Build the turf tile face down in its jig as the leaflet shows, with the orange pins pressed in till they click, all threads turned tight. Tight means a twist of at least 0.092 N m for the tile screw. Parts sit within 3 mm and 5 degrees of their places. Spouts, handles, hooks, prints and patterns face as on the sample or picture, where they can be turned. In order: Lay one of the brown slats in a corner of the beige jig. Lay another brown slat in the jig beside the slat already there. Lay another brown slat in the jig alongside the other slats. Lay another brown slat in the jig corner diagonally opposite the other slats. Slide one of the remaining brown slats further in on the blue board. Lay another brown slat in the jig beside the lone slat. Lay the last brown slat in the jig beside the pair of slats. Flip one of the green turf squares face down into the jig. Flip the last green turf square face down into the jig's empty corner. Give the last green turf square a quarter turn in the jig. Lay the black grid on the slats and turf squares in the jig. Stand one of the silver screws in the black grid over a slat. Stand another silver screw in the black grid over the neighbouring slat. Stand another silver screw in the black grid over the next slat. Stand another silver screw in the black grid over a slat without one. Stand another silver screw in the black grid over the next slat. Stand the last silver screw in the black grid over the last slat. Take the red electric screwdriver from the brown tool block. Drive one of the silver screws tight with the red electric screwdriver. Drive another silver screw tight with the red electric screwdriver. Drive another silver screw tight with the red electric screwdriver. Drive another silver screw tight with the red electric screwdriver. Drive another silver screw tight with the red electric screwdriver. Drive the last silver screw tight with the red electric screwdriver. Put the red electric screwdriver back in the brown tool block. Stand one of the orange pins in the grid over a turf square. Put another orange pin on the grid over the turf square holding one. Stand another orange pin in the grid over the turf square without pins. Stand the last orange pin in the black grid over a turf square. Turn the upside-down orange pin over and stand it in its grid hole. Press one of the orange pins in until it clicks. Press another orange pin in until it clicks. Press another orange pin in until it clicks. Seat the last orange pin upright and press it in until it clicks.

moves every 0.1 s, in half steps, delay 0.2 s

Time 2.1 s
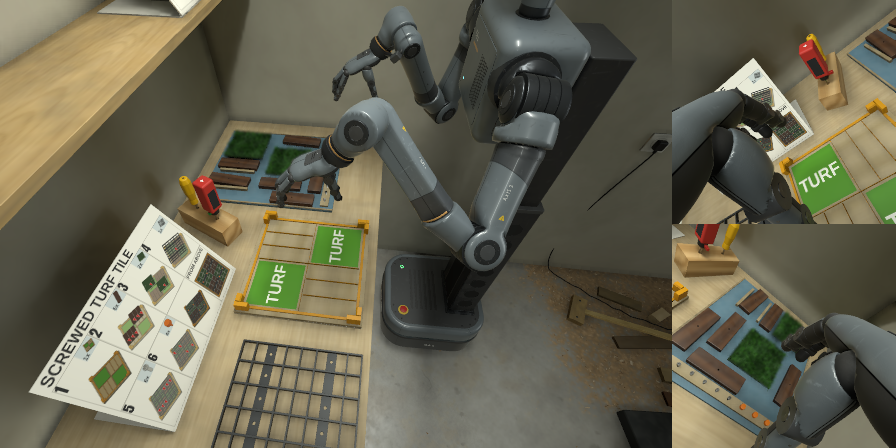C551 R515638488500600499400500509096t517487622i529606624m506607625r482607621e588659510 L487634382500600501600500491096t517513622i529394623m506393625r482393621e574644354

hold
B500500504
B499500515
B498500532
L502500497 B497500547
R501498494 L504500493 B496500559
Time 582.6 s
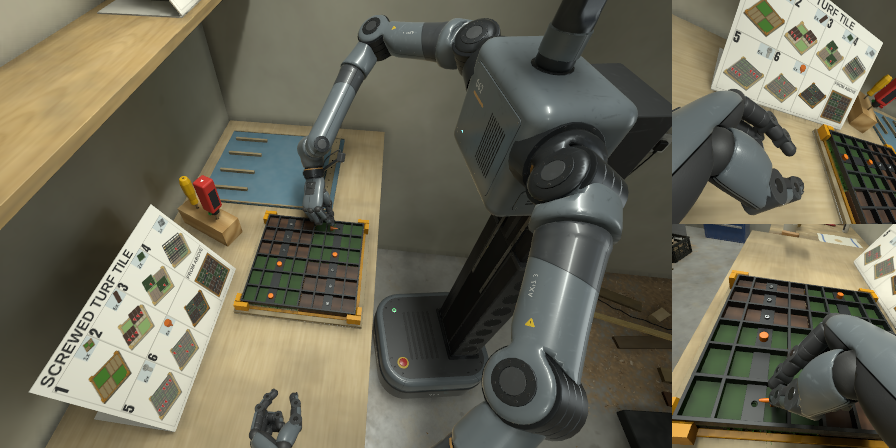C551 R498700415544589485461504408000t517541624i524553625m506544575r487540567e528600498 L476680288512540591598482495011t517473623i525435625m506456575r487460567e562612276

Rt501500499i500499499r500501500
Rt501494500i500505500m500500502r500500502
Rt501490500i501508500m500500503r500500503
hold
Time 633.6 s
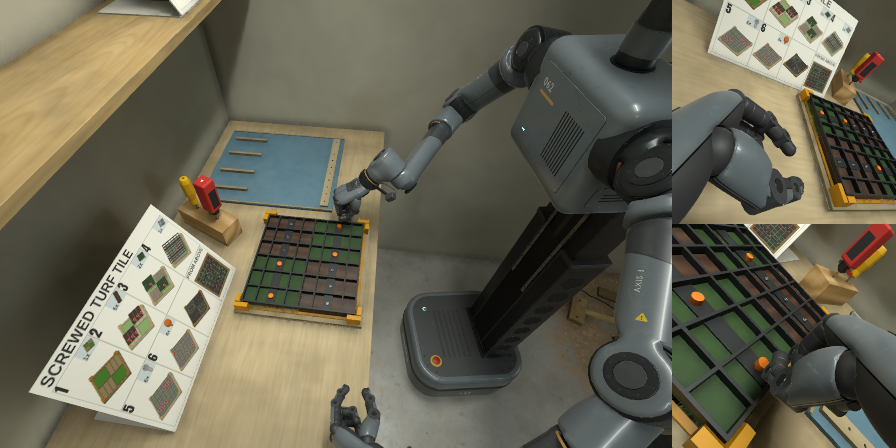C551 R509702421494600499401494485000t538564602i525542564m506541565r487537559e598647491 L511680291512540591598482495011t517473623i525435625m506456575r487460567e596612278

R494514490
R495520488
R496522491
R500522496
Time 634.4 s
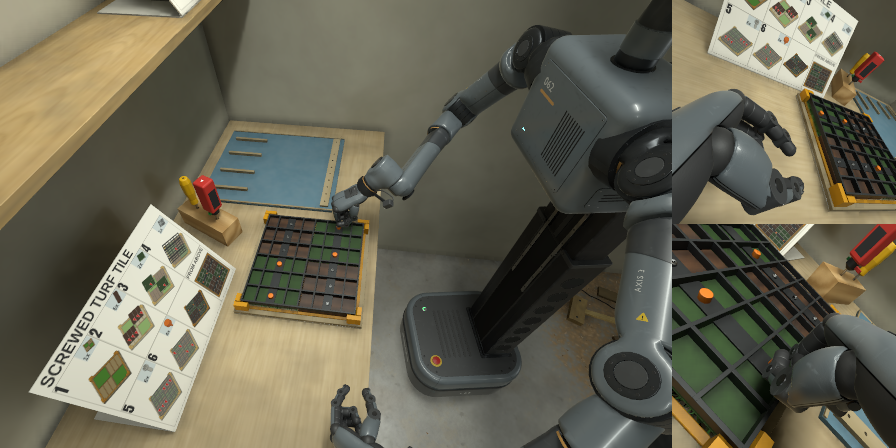C551 R508707418494600498401494485000t538565600i525542564m506541565r487537559e597648487 L511680291512540591598482495011t517473623i525435625m506456575r487460567e596612278

R506540506
R506542506t499496507
R501538505t499497506e497502498
R503538506t499496507
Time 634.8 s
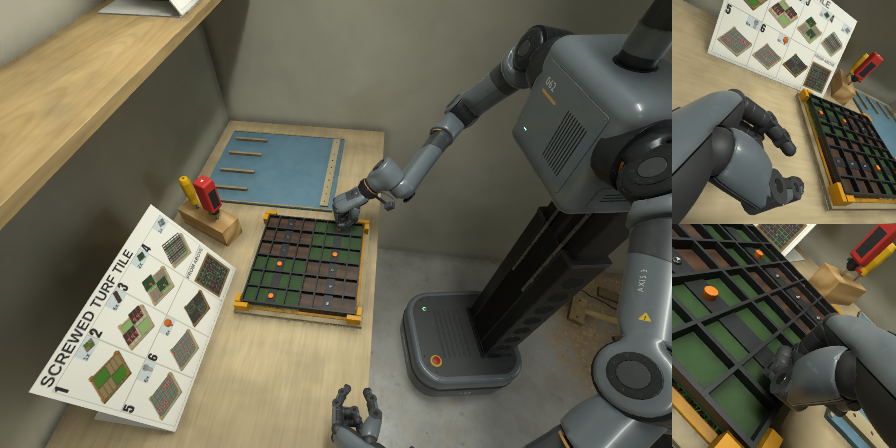C551 R509710418492600497402492485000t538567597i525544564m506541565r487537559e598649487 L511679291512540591598482495011t517473623i525435625m506456575r487460567e596612278

Rt498495509i500500499
Rt498494510
Rt498493511i500500499
R502534508t498492512i500500499
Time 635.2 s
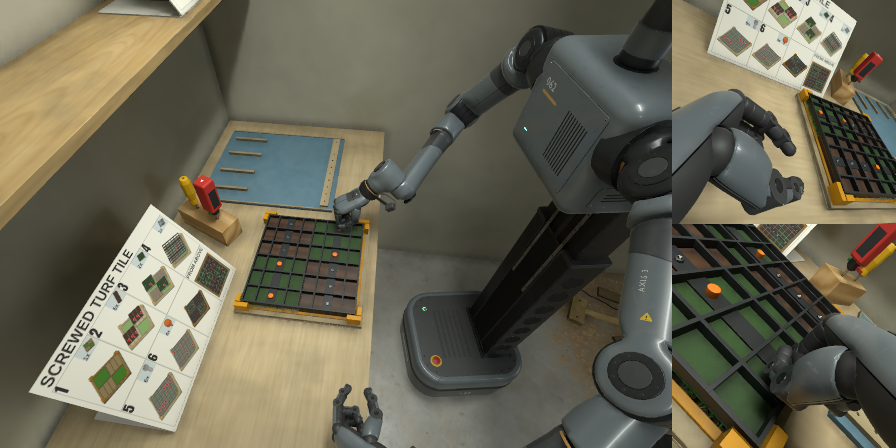C551 R509710417491599495402490484000t538568596i525545563m506541565r487537559e598649487 L512679291512540591598482495011t517473623i525435625m506456575r487460567e596612278

R502524508t498491513i500500498
R502510508t497490514
R502490508t497489513i500500499
R504472509t497488513
R505456507i500500499
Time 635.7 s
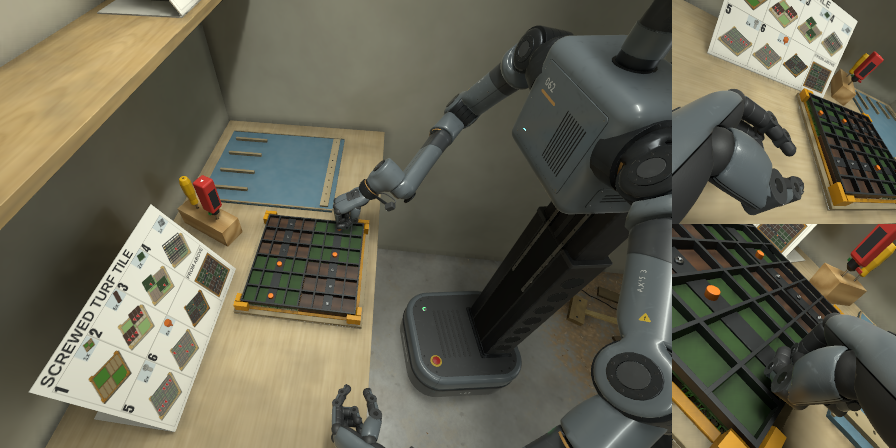C551 R508709417492600496402491484000t537567599i525546563m506541565r487537559e598649487 L511680291512540591598482495011t517473623i525435625m506456575r487460567e596612278

R502446504t500498502
R504444505502508497500t503505494i500499500
R506446510501518494500t503507492e492494502
R506456513500526493500t502506492i500498501e493498496
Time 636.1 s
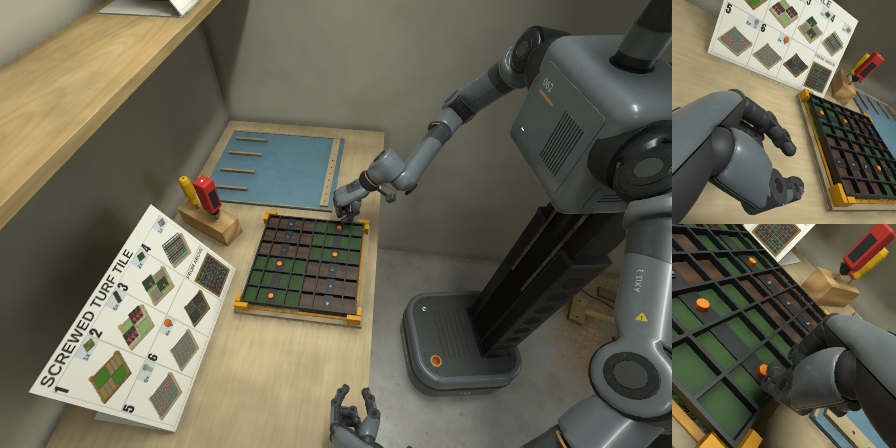C551 R509701419494600498401494485000t535556612i525546562m506541565r487537559e597647490 L511679291512540591598482495011t517473623i525435625m506456575r487460567e596612278

R508470514501530491500t501502498i500499500
R508480514501526494500t500502498
R507488508500518496500t500502498
R504494505t499502498
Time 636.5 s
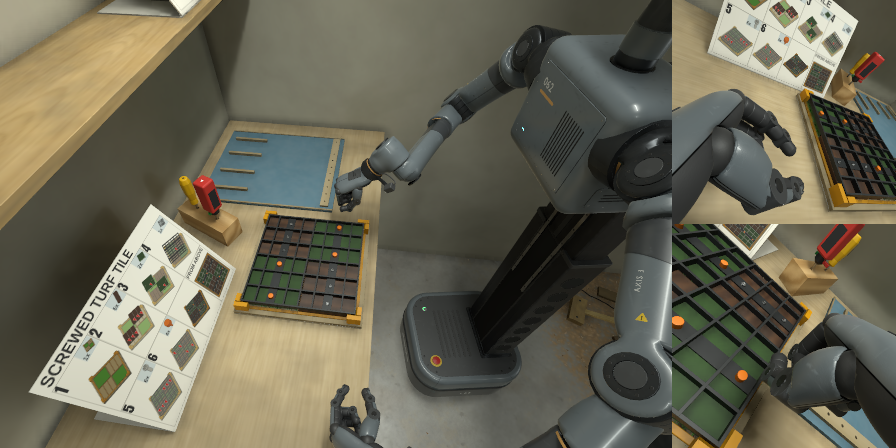C551 R510691422499600499400499503000t538562604i525545562m506541565r487537559e596647489 L511680291512540591598482495011t517473623i525435625m506456575r487460567e596612278

R502498501501502498500t499502498i500499500
hold
Ri500499501
Ri500497503
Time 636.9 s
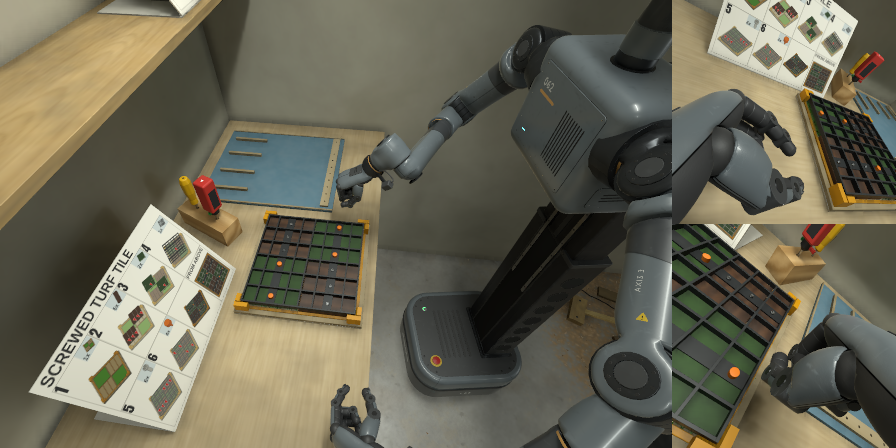C551 R511689423501600499401501511000t537563603i525545562m506541565r487537559e596648488 L511680291512540591598482495011t517473623i525435625m506456575r487460567e596612278

Rt499496505i499493514m500499504r500500501
Rt498477517i499500541m500500522r501497514
Rt489451522i501530560m500526552r500510545
Rt483437513i505566550m500559554r497547560
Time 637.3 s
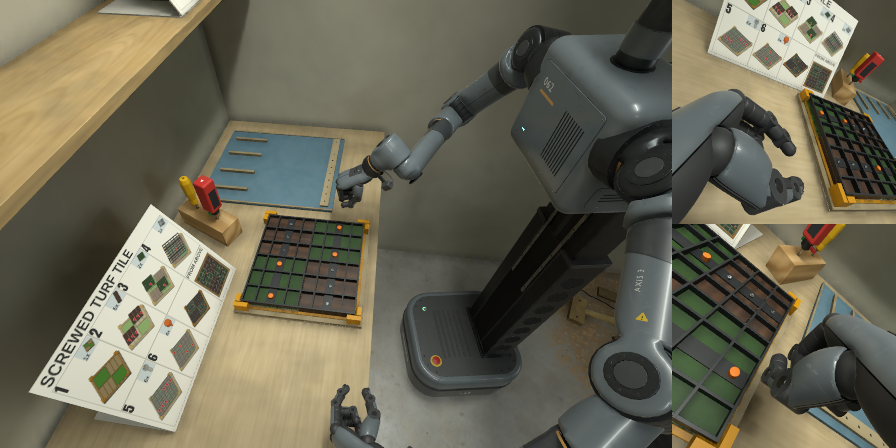C551 R511689423501600499401501511000t537559607i524539568m506540567r487537560e596648488 L511680291512540591598482495011t517473623i525435625m506456575r487460567e596612278

Rt482448503m500559537r495565547
Rt488468496i504539500m500541510r495560519
Ri501512497m500521500r497532500
Rr499514498
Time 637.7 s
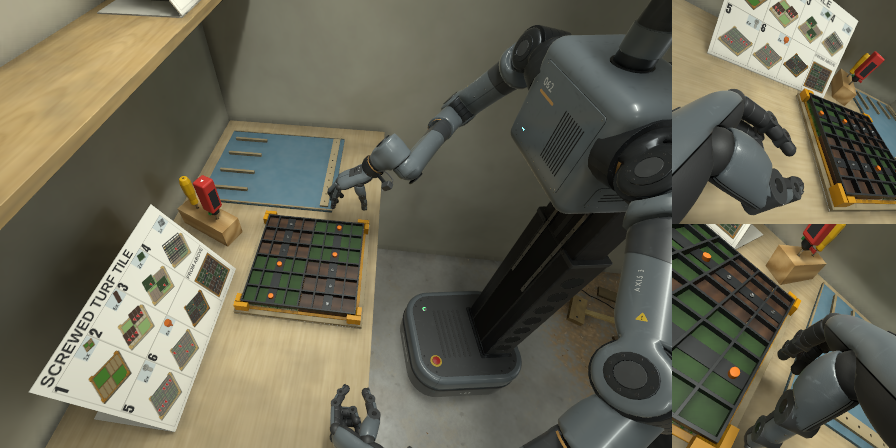C551 R511689423501600499401501510085t521495624i528599626m506593626r484585623e596648488 L511680291512540591598482495011t517473623i525435625m506456575r487460567e596612278

hold
hold
hold
hold
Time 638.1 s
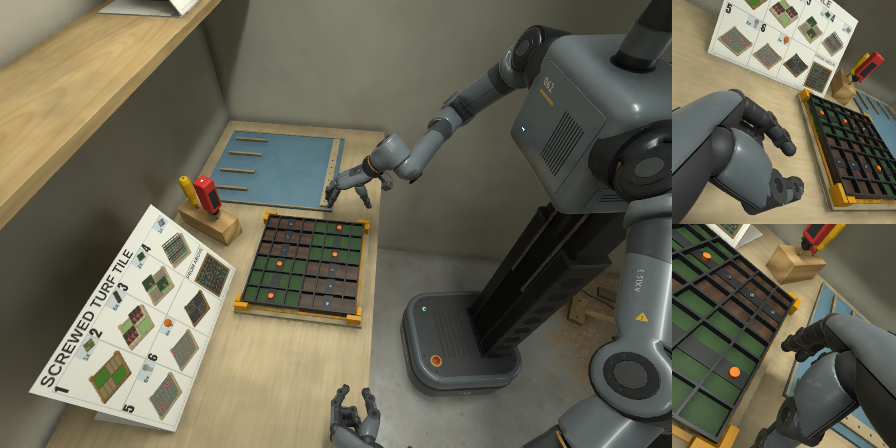C551 R511689423501600499401501510096t517487622i529605624m506607625r482607621e596648488 L511680291512540591598482495011t517473623i525435625m506456575r487460567e596612278

hold
hold
hold
hold
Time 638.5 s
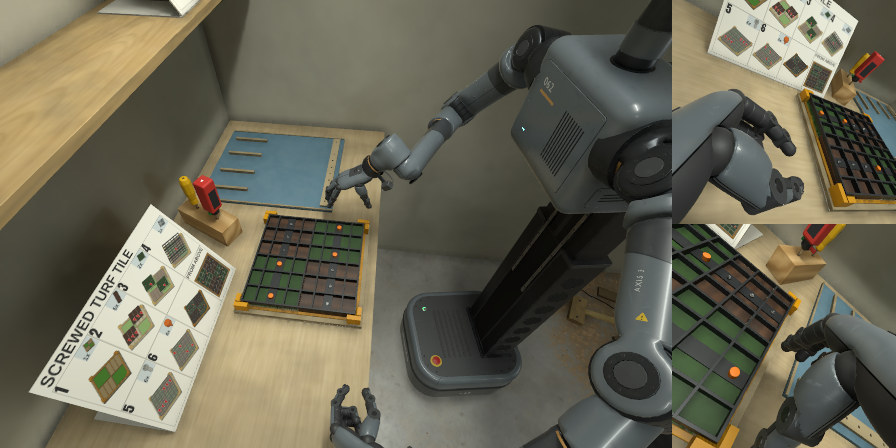C551 R511689423501600499401501511096t517487622i529605624m506607625r482607621e596648488 L511680291512540591598482495011t517473623i525435625m506456575r487460567e596612278

hold
hold
hold
hold
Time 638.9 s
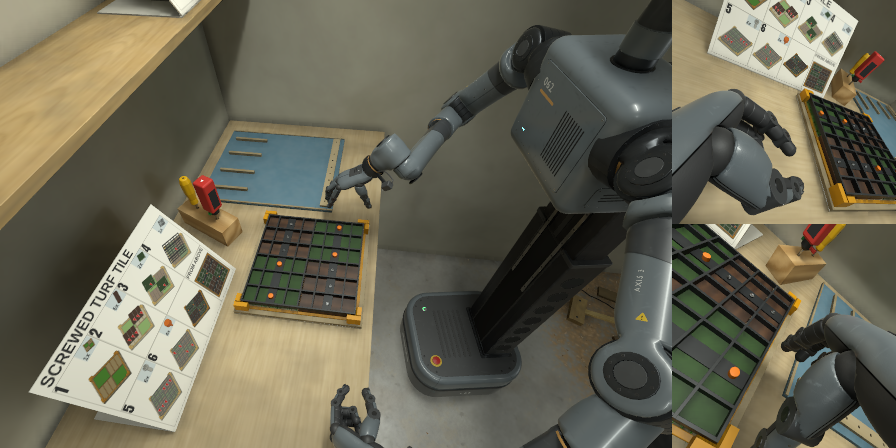C551 R511689423501600499401501511096t517487622i529605624m506607625r482607621e596648488 L511680291512540591598482495011t517473623i525435625m506456575r487460567e596612278

done
